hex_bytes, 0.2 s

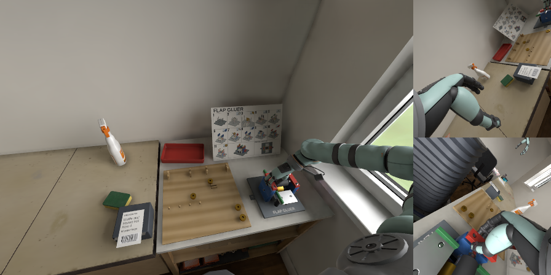R 299 567 362, -3 100 2, -98 -3 -18, 15, tips 13 25 105, 17 52 105, 3 52 105. L -469 283 63, 0 100 0, -14 0 -99, 64, tips 13 -1 104, 17 -78 106, 3 -77 105. Base. Head -22 36. Camera 1403, 2 66 75, 100 -4 0

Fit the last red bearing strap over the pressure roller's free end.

80280383F800800800FFC800800800800800800800800800800800800800800800350800800800800800800800800800800800800800800
